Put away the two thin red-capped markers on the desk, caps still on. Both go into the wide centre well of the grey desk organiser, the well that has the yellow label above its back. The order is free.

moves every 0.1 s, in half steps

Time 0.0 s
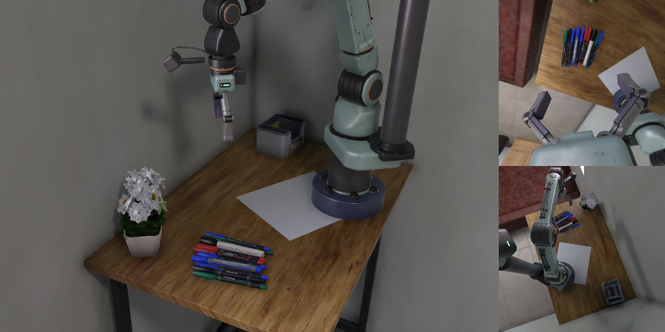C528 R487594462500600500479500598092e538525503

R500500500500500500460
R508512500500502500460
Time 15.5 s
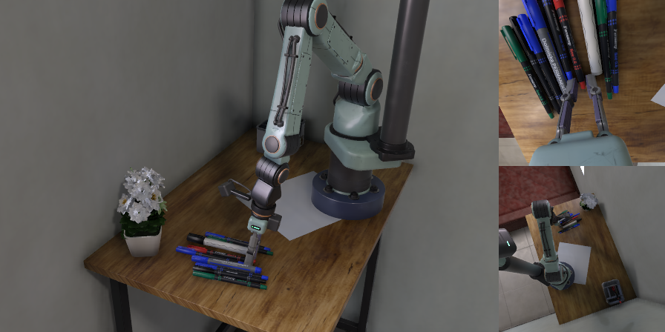C528 R500661460483598505529500596014e521547476

hold
hold
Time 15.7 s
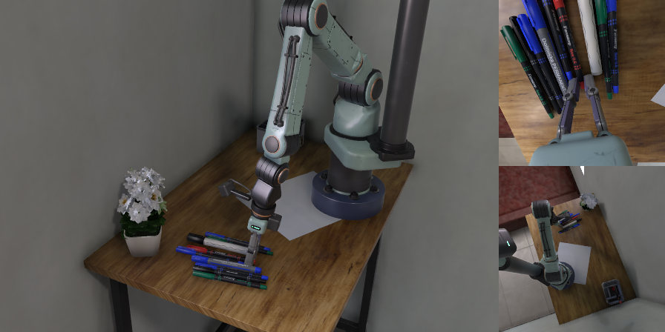C528 R500661460483598505529500596008e521547476

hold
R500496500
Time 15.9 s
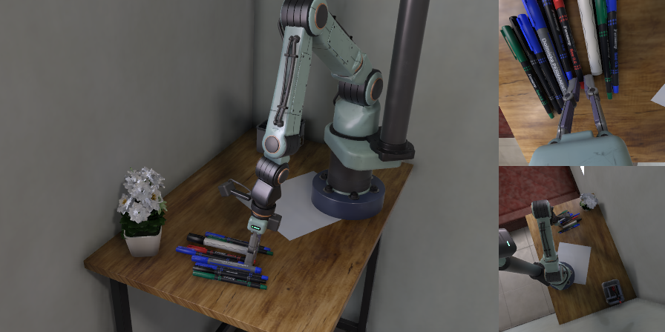C528 R500661460483598505529500596008e521547476

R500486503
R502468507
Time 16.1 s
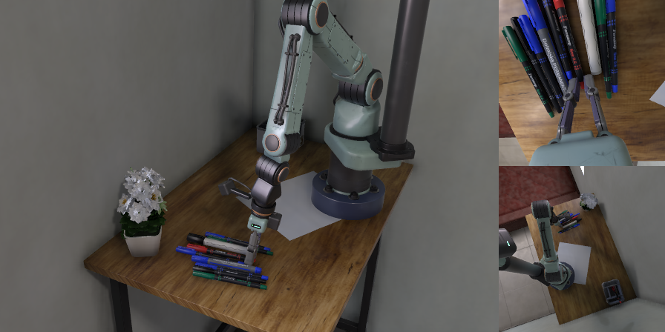C528 R500659460483598505529500596008e521547477

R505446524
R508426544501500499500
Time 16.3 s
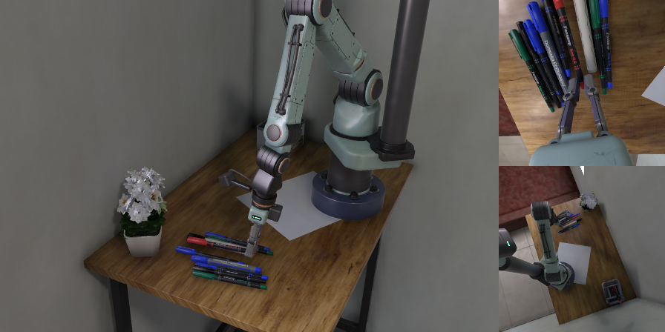C528 R501654462483598505529500596009e522544479

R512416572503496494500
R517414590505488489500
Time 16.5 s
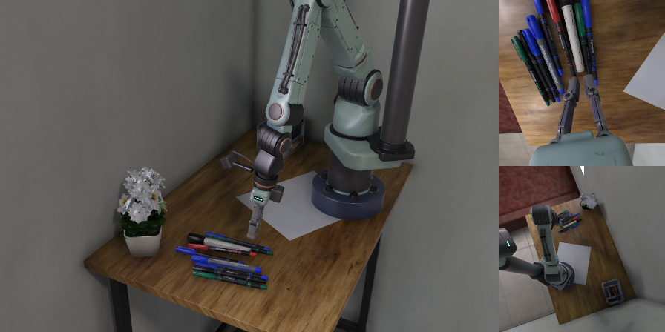C528 R502647468485599505528499596004e526537485

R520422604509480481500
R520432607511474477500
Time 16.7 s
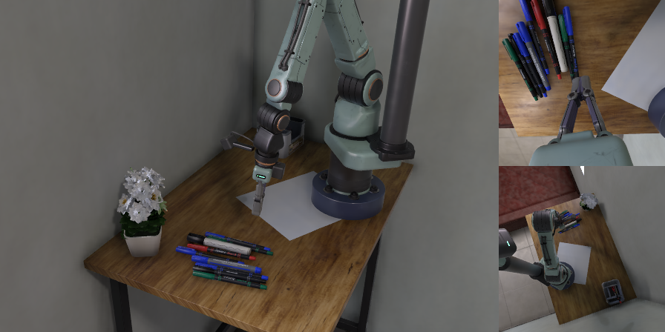C528 R504640477490599507522495597000e529531493

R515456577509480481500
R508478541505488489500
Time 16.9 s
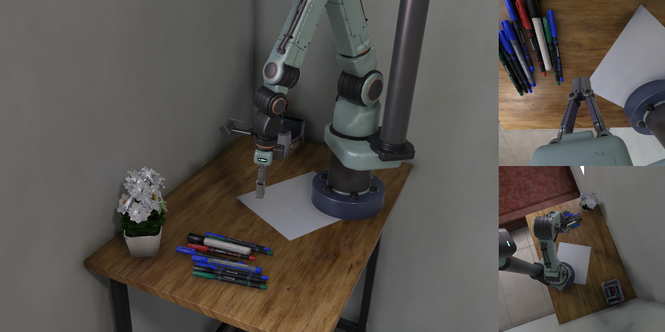C528 R505636484495599509515492598000e533527500

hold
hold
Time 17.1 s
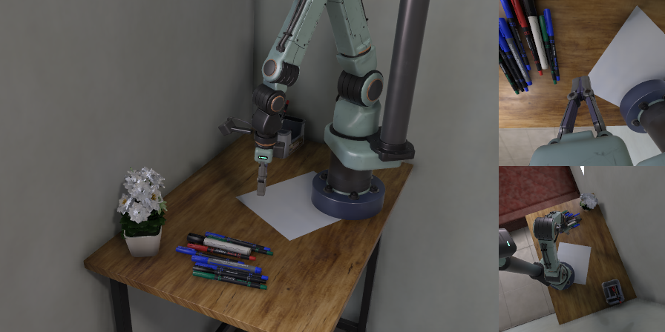C528 R505636485496599509514491599000e533527501

hold
R500500500
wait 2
R501506482499502501514
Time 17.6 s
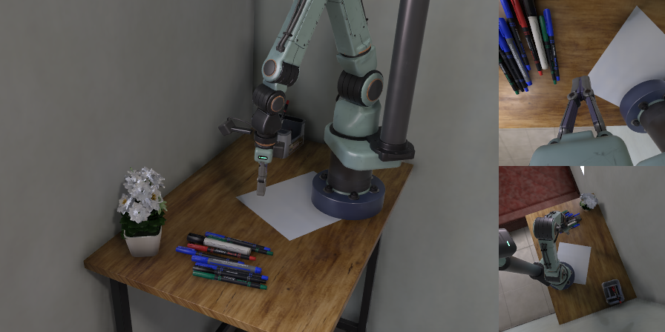C528 R505636485496599510514491599000e533527500

R502512463499504504500
R504522435496508510500
